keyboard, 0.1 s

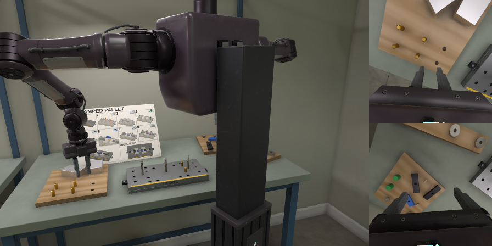R 193 335 1258, 0 100 0, -58 0 -81, 110. L -400 424 864, 0 100 0, 81 0 59, 29. Base. Camera 525, -1 27 96, 100 2 0

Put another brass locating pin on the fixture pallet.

L> a12 f6 s3
